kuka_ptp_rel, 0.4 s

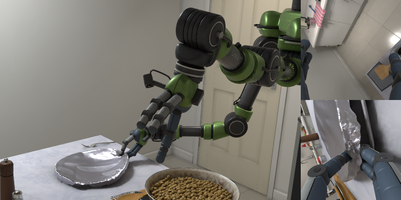R joints 2 11 76 102 -43 79, 700 -93 50, 63 52 -57, -44 -37 -82, 0, tips 0 -5 147, 12 4 147, -12 5 148. L joints 57 92 23 9 -109 14, 536 896 498, 39 60 -70, -17 -70 -70, 126, tips 0 75 145, 12 -74 147, -12 -74 147. Torso joints 696. Camera 521 1624 776, 4 -96 -26, -100 -5 4

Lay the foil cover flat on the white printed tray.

R: PTP_REL {A1 -1.00, A2 1.11, A3 4.38, A4 -17.22, A5 1.16, A6 16.78}
R: GRIP(35.1)
R: SET_thumb({thumb_x 0.0, thumb_y -40.1, thumb_z 6.0})
R: SET_index({index_x 0.0, index_y 34.0, index_z 4.1})
R: SET_middle({middle_x 0.0, middle_y 34.4, middle_z 4.6})
